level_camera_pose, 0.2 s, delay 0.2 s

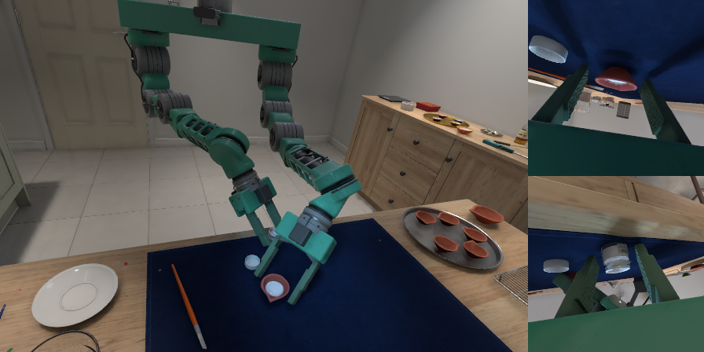R 80 447 496, 54 75 -39, 59 -1 81, 53. L 76 446 354, -47 70 -54, 76 1 -65, 75. Base. Camera 464, 6 49 87, 99 -12 0
R520612374554575461559499581053 L519611339453570446576501435075 B500500500

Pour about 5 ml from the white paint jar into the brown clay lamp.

R514600379554575462559499581053 L524600345453570446576501435075
